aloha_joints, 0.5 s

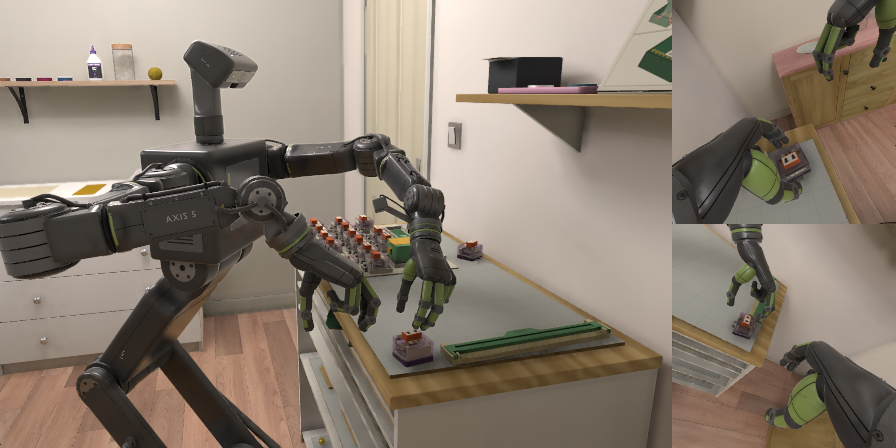R joints 94 89 -85 119 87 -61 12, 422 -359 1000, 0 0 -100, 94 35 0, 67, tips 14 6 125, 24 88 126, 7 88 125, -10 41 66, -21 39 59. L joints 98 -1 -109 64 122 -38 5, 510 -181 946, -27 -20 -94, -60 80 0, 60, tips 15 -9 124, 24 -84 126, 7 -84 126, -10 -41 66, -21 -39 60. Torso joints 395. Base. Camera 637 -1065 1339, -28 93 -24, 96 29 -1
[1.703, -0.015, -1.898, 1.111, 2.136, -0.661, 0.095, 0.62, 0.015, -0.009, 0.124, 0.024, -0.084, 0.126, 0.007, -0.084, 0.126, -0.010, -0.041, 0.066, -0.021, -0.039, 0.060, 1.644, 1.549, -1.491, 2.078, 1.516, -1.071, 0.205, 0.69, 0.014, 0.006, 0.125, 0.024, 0.088, 0.126, 0.007, 0.088, 0.125, -0.010, 0.041, 0.066, -0.021, 0.039, 0.059, 0.395, 0.000, 0.000, 0.000]

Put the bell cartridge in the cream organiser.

[1.658, -0.073, -1.864, 1.028, 2.050, -0.668, 0.178, 0.62, 0.015, -0.009, 0.124, 0.024, -0.085, 0.126, 0.007, -0.085, 0.126, -0.010, -0.041, 0.066, -0.021, -0.039, 0.060, 1.645, 1.548, -1.491, 2.079, 1.516, -1.071, 0.206, 0.70, 0.014, 0.006, 0.125, 0.024, 0.087, 0.126, 0.007, 0.088, 0.125, -0.010, 0.041, 0.065, -0.021, 0.040, 0.059, 0.395, 0.000, 0.000, 0.000]
